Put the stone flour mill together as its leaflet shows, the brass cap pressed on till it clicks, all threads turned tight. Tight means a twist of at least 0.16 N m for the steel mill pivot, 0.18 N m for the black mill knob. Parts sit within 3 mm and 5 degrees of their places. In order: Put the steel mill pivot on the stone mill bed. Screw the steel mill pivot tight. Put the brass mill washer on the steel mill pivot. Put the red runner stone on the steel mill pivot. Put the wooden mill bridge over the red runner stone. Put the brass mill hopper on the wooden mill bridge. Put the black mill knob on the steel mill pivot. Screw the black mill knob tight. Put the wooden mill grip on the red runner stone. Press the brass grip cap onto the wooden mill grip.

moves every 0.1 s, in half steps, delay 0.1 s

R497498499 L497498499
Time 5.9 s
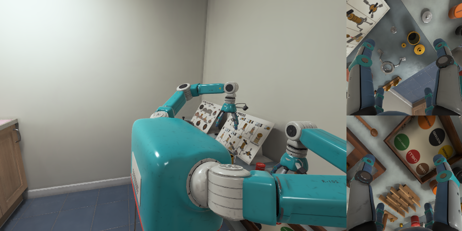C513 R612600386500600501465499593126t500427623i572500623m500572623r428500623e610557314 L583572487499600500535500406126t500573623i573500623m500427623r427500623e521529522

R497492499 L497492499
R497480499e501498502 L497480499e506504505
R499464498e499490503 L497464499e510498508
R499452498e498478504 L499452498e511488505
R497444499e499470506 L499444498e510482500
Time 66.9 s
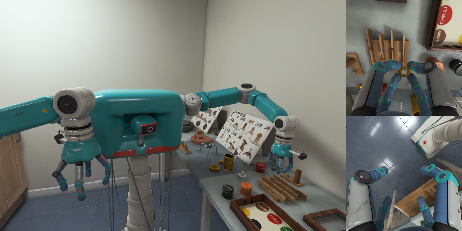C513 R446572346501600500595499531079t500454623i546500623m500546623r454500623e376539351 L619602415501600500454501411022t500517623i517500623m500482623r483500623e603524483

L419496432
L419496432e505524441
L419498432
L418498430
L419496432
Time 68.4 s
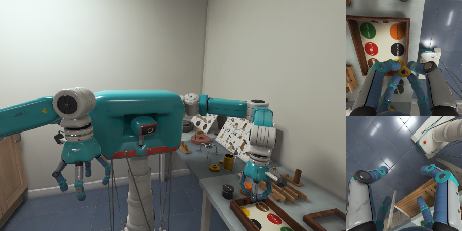C513 R446573346501600500595499531079t500454623i546500623m500546623r454500623e376539351 L574603375501600500454500411022t500517623i517500623m500482623r483500623e600540442

B493500505
B487500511
B480500516
B472501522
L501496504 B465501528
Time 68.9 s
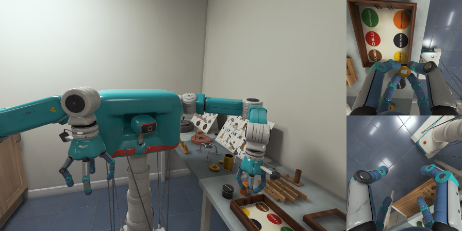C513 R447573352501600500594499535079t500454623i546500623m500546623r454500623e377539354 L574603386500600500457500410022t500517623i517500623m500482623r483500623e598540451

B459501537
R501496504 B453501544
B447502550
R499496503 L498496504 B443502557
B439501567
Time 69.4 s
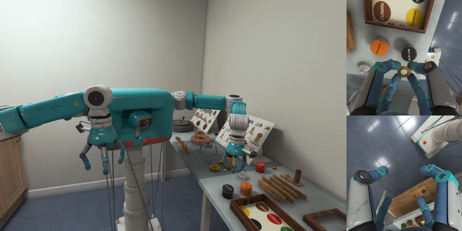C513 R448572374501600500590499544079t500454623i546500623m500546623r454500623e378539367 L571603422500600500466500406022t500517623i517500623m500482623r483500623e589540487

L501496504 B435501575
B432501578
R500498500 B430501582
B429501584
B428501586
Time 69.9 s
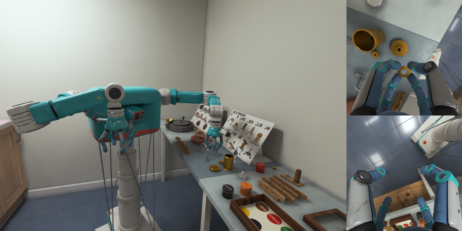C513 R449572407501600500580499560079t500454623i546500623m500546623r454500623e381539387 L560602477500600500485500401022t500517623i517500623m500482623r483500623e566540542

Lm500501499 B430502585
B431502586
L500498500 B433502585
B434502584
Lm500501500 B437503581
